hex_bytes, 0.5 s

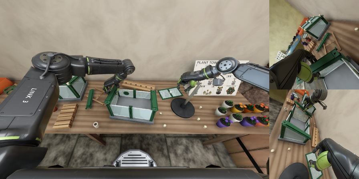R 296 416 370, -1 100 0, -85 -1 53, 15, tips 15 25 124, 15 67 126, 6 44 74, -10 40 66, -21 39 59. L -152 469 384, -6 97 -24, 99 3 -13, 37, tips 15 -19 124, 24 -71 126, 6 -71 125, -10 -43 56, -22 -42 51. Base. Head 0 49. Camera 650, 0 75 66, 100 0 0

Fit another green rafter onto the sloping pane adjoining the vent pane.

800800800800800800D8680080080080080080080080080080080080080080080082380588D7FE7DD802C3F800800800800800800800800800800800800800800800800800800800800
